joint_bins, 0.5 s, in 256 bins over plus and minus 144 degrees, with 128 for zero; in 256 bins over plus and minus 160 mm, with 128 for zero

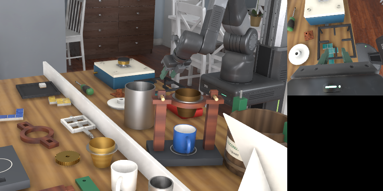R joints -21 37 122 -49 49 -26, 400 -50 893, -1 -62 -79, -100 1 0, 42. Torso joints 453. Base. Camera 1314 1323 1403, -47 -81 -34, -87 49 4

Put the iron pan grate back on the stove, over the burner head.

132 136 130 117 122 139 60 128 128 128 128
